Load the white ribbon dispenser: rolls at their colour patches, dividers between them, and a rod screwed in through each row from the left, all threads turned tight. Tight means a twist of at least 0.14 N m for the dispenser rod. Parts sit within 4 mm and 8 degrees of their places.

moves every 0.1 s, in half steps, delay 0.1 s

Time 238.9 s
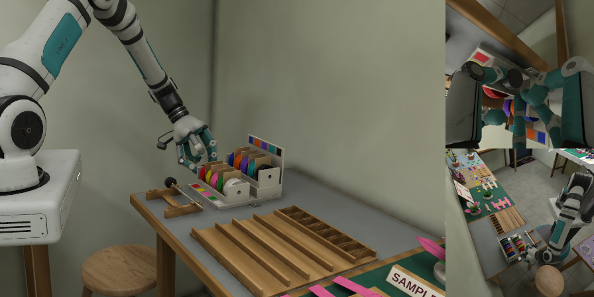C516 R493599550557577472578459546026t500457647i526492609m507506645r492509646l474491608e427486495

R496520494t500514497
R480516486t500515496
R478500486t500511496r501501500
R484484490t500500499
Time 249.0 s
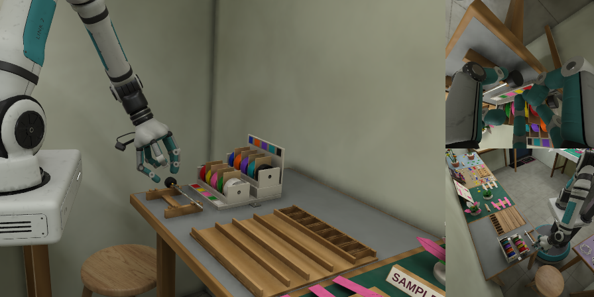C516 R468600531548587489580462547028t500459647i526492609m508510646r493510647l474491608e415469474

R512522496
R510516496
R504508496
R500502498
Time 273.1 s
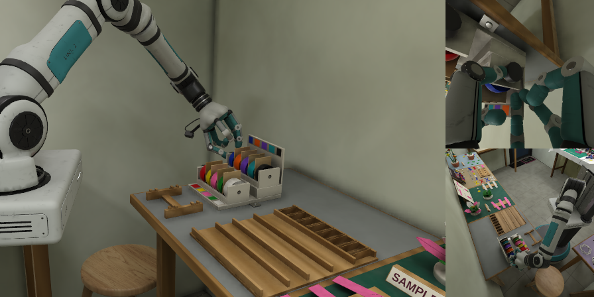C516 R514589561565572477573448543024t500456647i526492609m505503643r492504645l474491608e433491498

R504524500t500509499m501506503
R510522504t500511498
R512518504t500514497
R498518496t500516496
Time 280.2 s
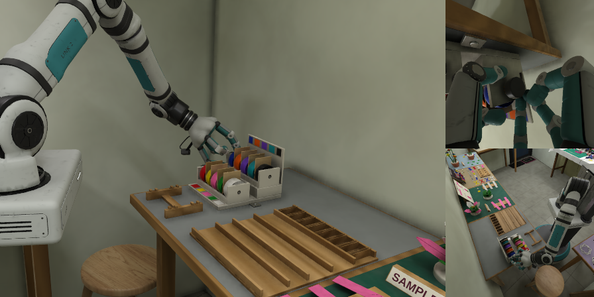C516 R512594560583554491554422532031t500457648i526492609m508510647r494512647l474491608e429489498

R488490500r499497499
R478482502
R466470503500500504500t500501500
R456458503498498510500
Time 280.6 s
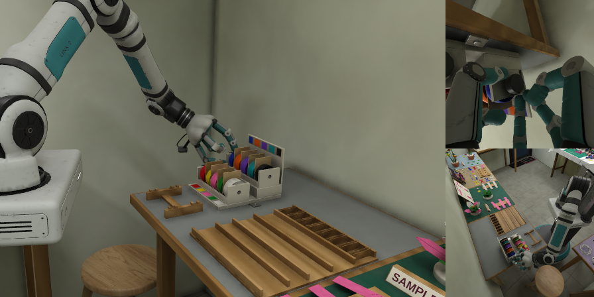C516 R508592560583555491554422532029t500459647i526492609m508510646r493511647l474491608e428488497

R450438507496496520500
R448424509493492530500
R448418511491492536500
R448418511491492538500
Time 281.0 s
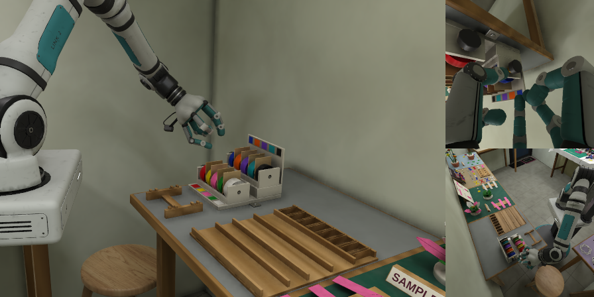C516 R499581562576565492563431537028t500459647i526492609m508510646r492510647l474491608e422480490

R452424511493492536500
R456430509493492532500
R468448507493496524500
R480468504498498516500
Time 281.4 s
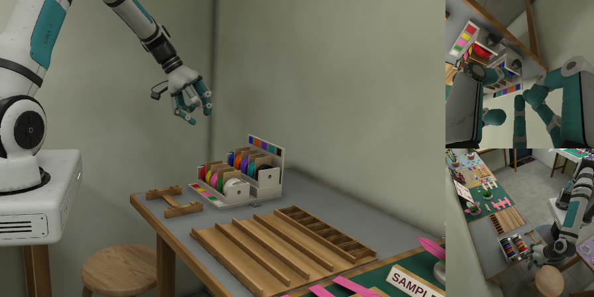C516 R487564564556583492576454545028t500459647i526492609m508510646r492510647l474491608e419474481

R492486500
R498494498500500502500
hold
hold
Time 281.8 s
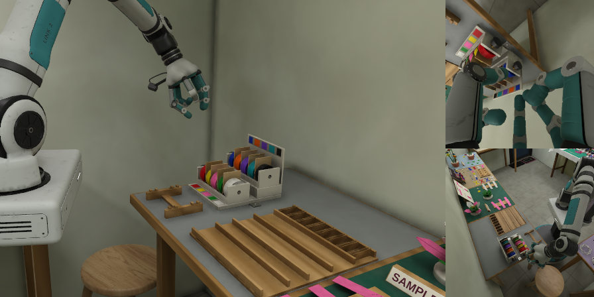C516 R485562565551585491578458546028t500459647i526492609m508510646r492510647l474491608e419473481

hold
Ri500500501l500500501
Rt500493502i503499511m506509504r494509504l497499511
Rt500477504i519494531m521529508r479529508l481494531
Rt500461502i544486537m536549505r465548505l456486538
Rt500459498i553483526m536550499r464549499l446483527
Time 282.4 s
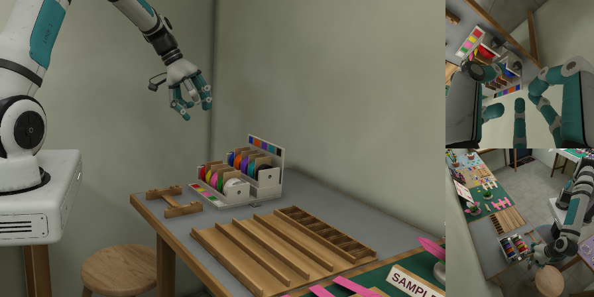C516 R485562565551585491578458546062t500445650i535489629m518525652r482525653l466489629e419473481

Rt500474496i539487510m529540492r471539492l460487510
Rt500487496i520493500l479494499
Rt500494498i509497498r492511495l491497498
Ri505498499m503504498
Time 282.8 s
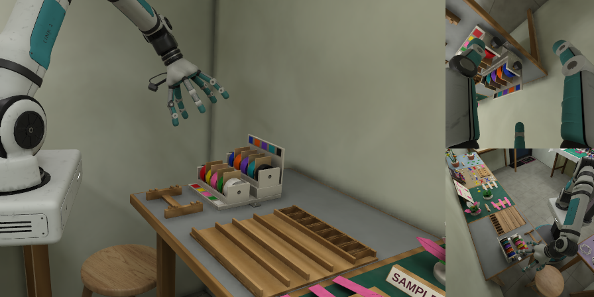C516 R485562565551585491578458546156t500412647i581474648m550569649r450568649l420474648e419473481

hold
hold
Rt500501500
hold
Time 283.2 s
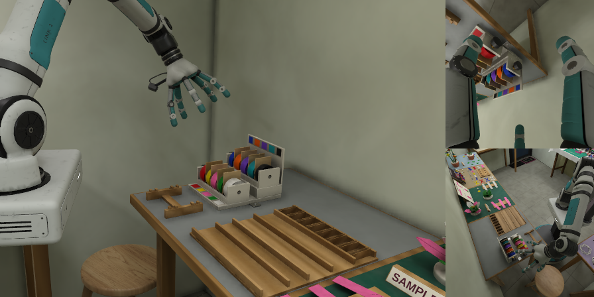C516 R485562565551585491578458546158t500408646i586472647m553573647r447572647l414472646e419473481

hold
hold
hold
hold
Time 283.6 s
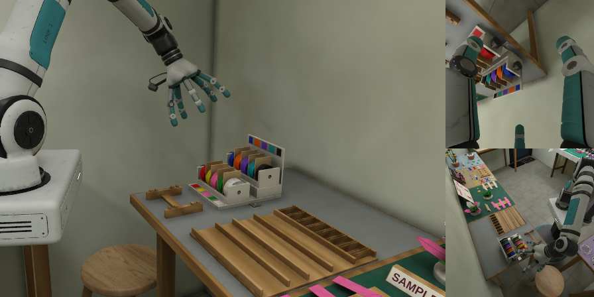C516 R485562565551585491578458546158t500410646i586472647m553573647r447572647l414472646e419473481

hold
hold
hold
hold
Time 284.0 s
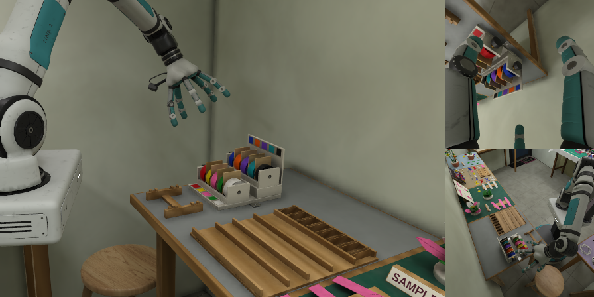C516 R485562565551585491578458546158t500410646i586472647m553573647r447572647l414472646e419473481

done
